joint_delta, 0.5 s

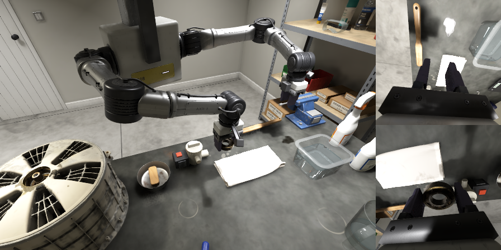R joints 93 1 -106 82 94 -75 93, 504 90 961, 2 -2 -100, -21 -98 1, 62. L joints 105 72 -113 100 93 -81 103, 484 463 1010, 0 0 -100, 97 -25 0, 34. Torso joints 347. Base. Camera 870 -283 1468, -68 39 -63, 53 85 -5

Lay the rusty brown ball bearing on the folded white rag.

R398341483232492523335491 L500500500500500501499500 B500500500
